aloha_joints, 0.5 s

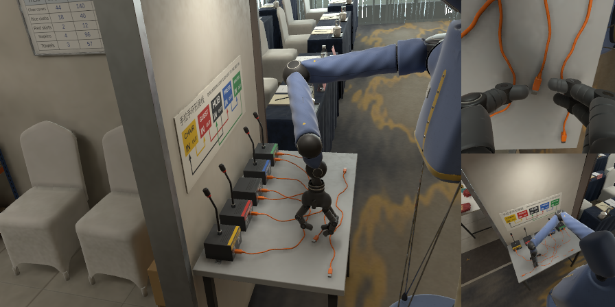R joints 84 10 -111 110 -66 -14 20, 552 127 41, 1 8 -100, -98 21 1, 34, tips 0 -26 158, 15 24 160, -15 38 168. Torso joints 828. Base. Camera 531 1491 1085, 21 -87 -45, -98 -18 -10
[1.469, 0.168, -1.943, 1.919, -1.156, -0.249, 0.354, 0.23, 0.000, -0.026, 0.158, 0.015, 0.024, 0.160, -0.015, 0.038, 0.168, 0.828, 0.000, 0.000, 0.000]

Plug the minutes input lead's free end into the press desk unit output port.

[1.460, 0.165, -1.950, 1.915, -1.157, -0.263, 0.365, 0.19, 0.000, -0.025, 0.158, 0.015, 0.023, 0.159, -0.015, 0.026, 0.159, 0.828, 0.000, 0.000, 0.000]
